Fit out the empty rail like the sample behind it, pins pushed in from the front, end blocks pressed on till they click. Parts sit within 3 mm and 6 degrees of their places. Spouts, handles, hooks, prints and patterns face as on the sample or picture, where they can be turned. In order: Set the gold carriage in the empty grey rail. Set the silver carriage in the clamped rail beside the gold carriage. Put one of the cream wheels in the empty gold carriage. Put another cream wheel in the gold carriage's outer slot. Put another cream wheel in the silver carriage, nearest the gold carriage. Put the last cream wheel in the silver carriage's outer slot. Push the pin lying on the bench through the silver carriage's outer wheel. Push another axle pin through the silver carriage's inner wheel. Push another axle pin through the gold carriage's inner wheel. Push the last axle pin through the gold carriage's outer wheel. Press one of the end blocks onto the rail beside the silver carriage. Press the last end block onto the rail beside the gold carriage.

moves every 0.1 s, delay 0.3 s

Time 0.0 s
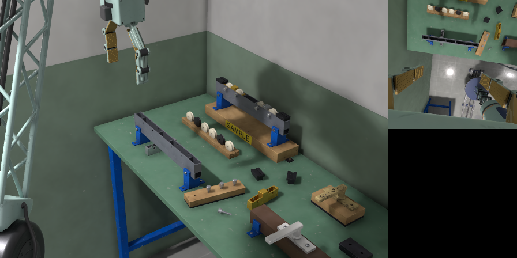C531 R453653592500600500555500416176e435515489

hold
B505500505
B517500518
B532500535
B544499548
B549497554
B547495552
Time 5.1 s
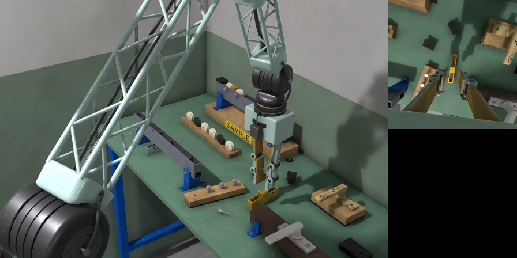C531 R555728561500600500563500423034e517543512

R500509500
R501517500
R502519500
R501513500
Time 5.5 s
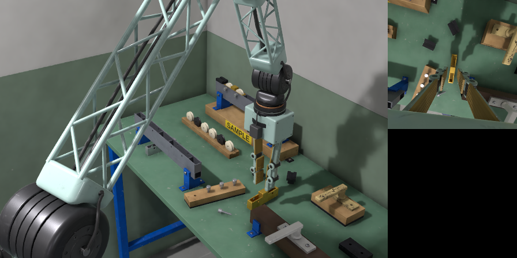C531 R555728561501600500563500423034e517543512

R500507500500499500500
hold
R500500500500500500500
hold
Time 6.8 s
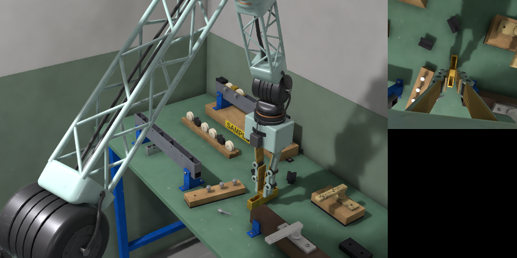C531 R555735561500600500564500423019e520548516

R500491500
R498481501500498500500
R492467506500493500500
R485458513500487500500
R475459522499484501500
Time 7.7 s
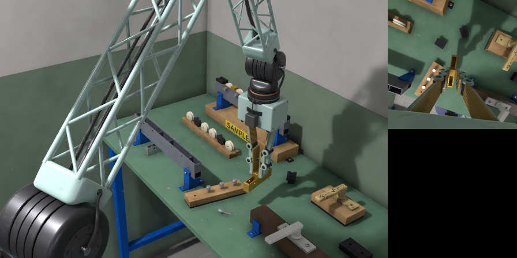C531 R549718567501600500576500435019e510537511

R457492537501481501500
R457491537501481501500
R457492537501481501500
R457492537501481502500
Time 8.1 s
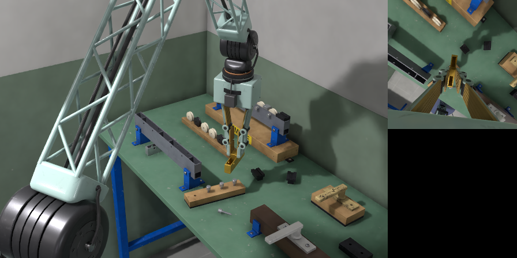C531 R532711582501600499591499459019e496535517

R457492537501481502500
R457492536501481501500
R457492537501481501500
R458492537501481501500
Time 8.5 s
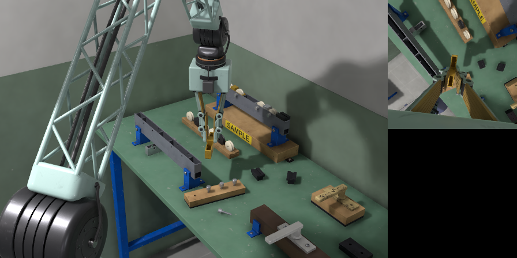C531 R513707597501600499599499486019e483536524

R458492537501481501500
R457492537502481501500
R457493537502481501500
R457495536501481501500
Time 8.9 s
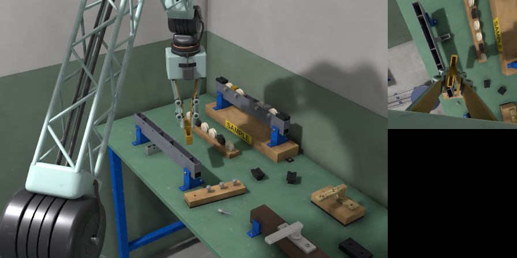C531 R492703615501600498598499519019e469540532

R459499535501482501500
R467507528501487501500
R477513520502493501500
R489513510
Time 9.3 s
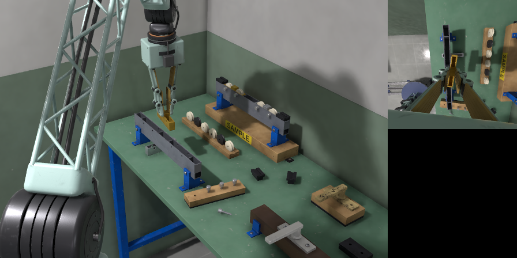C531 R476700628501600499590500543019e461544537

R497510503
R501506500501500501500
R501505499
hold
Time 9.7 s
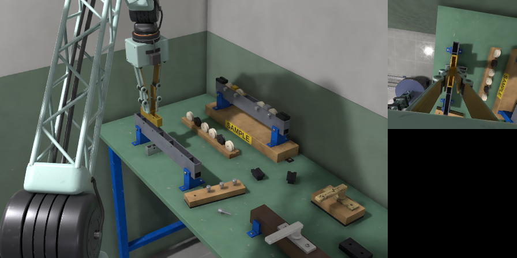C531 R465705638501600499584500554019e454551544

hold
hold
R500506500
R500512500501500500500
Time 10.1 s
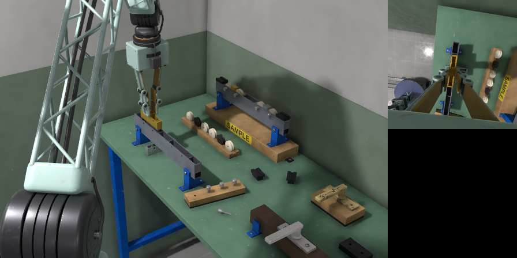C531 R465707638500600500584500555019e455551544

R500517500
R500517499
R501517499499500499500
R500515499
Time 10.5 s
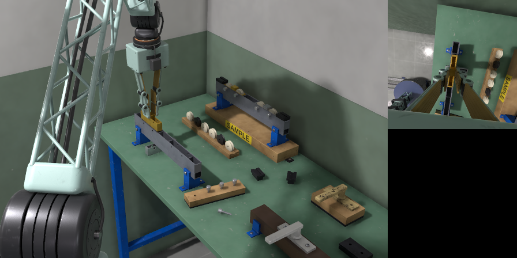C531 R465709638501600500584499554019e455552545

R500508499
hold
hold
R501502499500500500513
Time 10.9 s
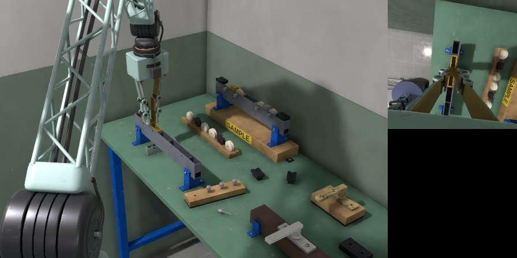C531 R465716638501600500584499555019e455556547

hold
R501501499
hold
hold
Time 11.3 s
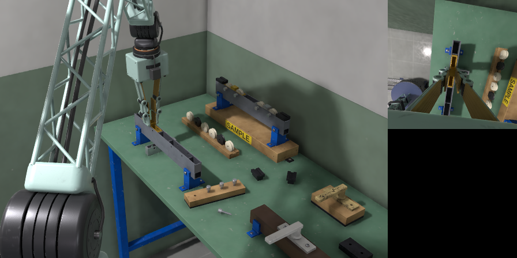C531 R465716638501600500584499555021e455556548

hold
R500493500
R501486500500501500503
R502486501501507500500
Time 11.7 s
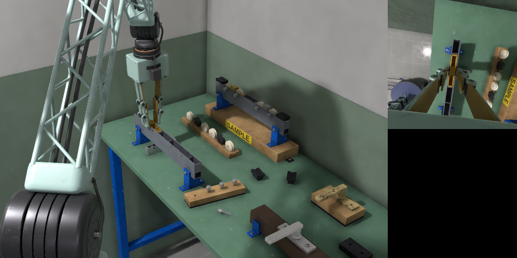C531 R465717637501600500584499555032e455556547

R504491503501514500500
R504496503501518501500
R504498503501519501500
R503499504501519500500
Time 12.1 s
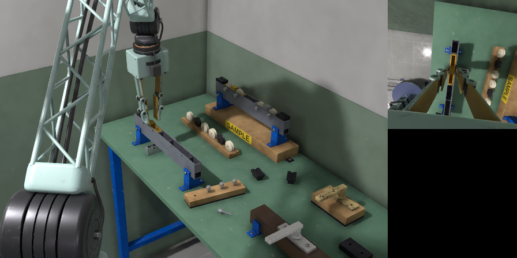C531 R466712638501600501586498551034e455554546

R502499505501519500500
R503499505501519500500
R504499505501519501500
R503500505502519501500
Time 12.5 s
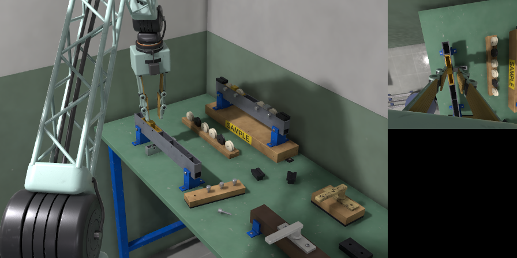C531 R467711639501600502597499525035e456553545

R503500505502520501500
R503499506502520500500
R503500508501519500500
R504500508502519501500
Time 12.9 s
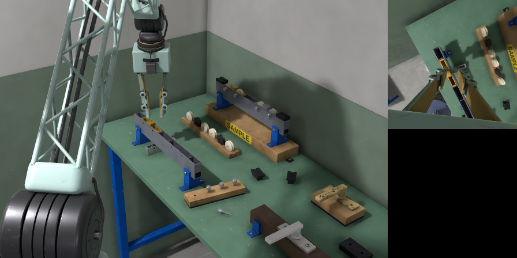C531 R469711641501600503600499496035e457554546

R505501508502519501500
R506503507502519501500
R506507506501519501500
R507511500500519501500
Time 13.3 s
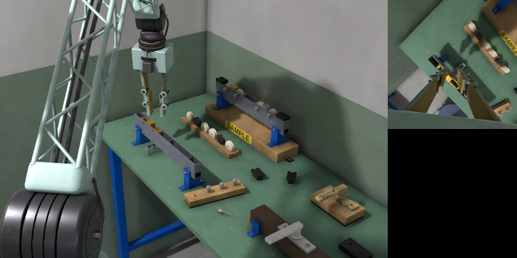C531 R470711644501600505594501467035e458555546

R506513495499519501500
R505514491499519501500
R505517488498519501500
R505521484497518501500
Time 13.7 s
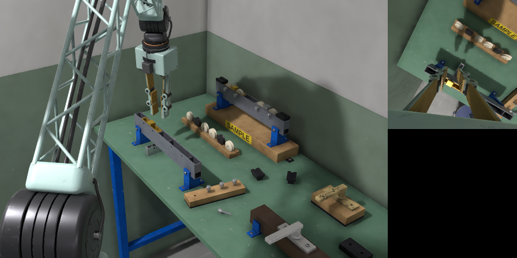C531 R473714646501600506581502441035e459558548

R504524484496515501500
R502519490497509501500
R501513496
R500508499
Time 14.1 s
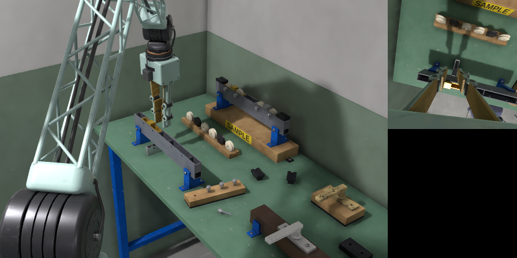C531 R475721641501600502561501421035e461561550

R500506500
hold
hold
hold
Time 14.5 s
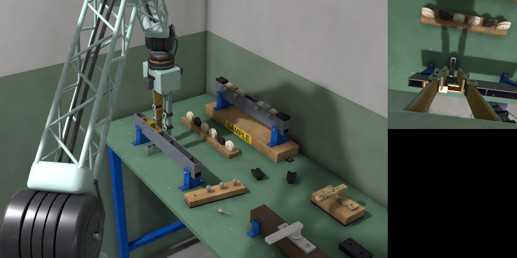C531 R476727638500600500554500416035e462564552

R500508500
R500516500
R500518500
R500513500
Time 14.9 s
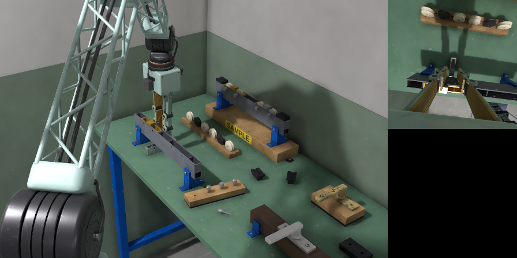C531 R476728639500600500555500416035e462565552

R500506500
hold
hold
hold
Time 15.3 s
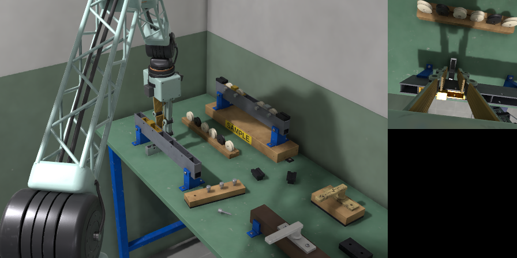C531 R476734638500600499555500416035e463569554

R499501500500500500478
hold
hold
hold
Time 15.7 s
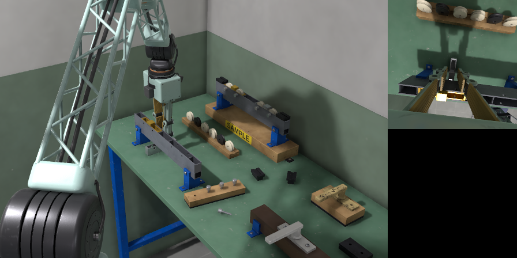C531 R476735638500600500555500416035e463569555

hold
hold
R502500500
R508499504
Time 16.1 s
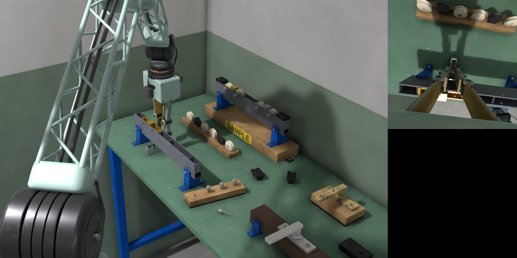C531 R475735638500600500555500416019e463569555

R515499510
R525499517
R532496521
R526486516501498500500
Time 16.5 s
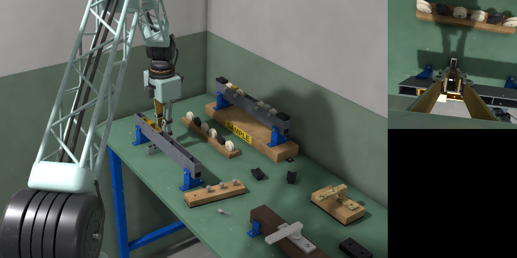C531 R477735639500600500555500416019e463569555

R514475509502496499500
R504468504502490499500
R500468502501484499500
R498470502499481499500
